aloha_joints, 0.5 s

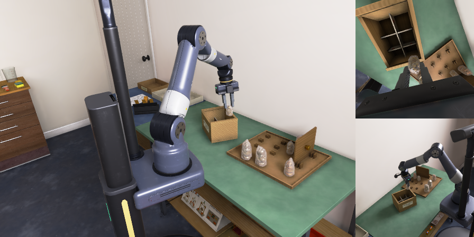R joints -32 41 75 -8 67 -43, 494 244 198, 3 -13 -99, 98 -19 5, 28. Torso joints 562. Base. Camera -238 -882 782, 33 84 -43, 91 -40 -9
[-0.567, 0.720, 1.306, -0.134, 1.167, -0.750, 0.26, 0.562, 0.000, 0.000, 0.000]

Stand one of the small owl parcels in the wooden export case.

[-0.582, 0.735, 1.296, -0.123, 1.165, -0.711, 0.15, 0.562, 0.000, 0.000, 0.000]
